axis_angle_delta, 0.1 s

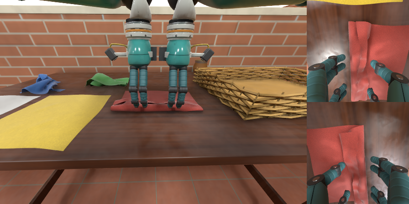R 470 -59 43, -1 1 -100, -100 4 1, 59, tips 0 -39 146, 12 38 147, -12 38 147. L 471 34 43, -2 0 -100, 100 -4 -2, 59, tips 0 39 146, 12 -37 147, -12 -37 147. Base. Head 0 29. Camera 192 0 177, 88 0 -48, 0 -100 0

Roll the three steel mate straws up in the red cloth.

right position: 0.0 -0.1 -1.2; rotation: -0.80 -0.47 0.37 0.7; gripper: 6.0; thumb: 0.0 0.0 0.0; index: 0.0 0.0 0.0; middle: 0.0 0.0 0.0
left position: 0.0 0.0 -1.2; rotation: 0.03 -0.66 -0.75 0.3; gripper: 5.9; thumb: 0.0 0.0 0.0; index: 0.0 -0.1 0.0; middle: 0.0 0.0 0.0
base: 0.0 0.0 0.0
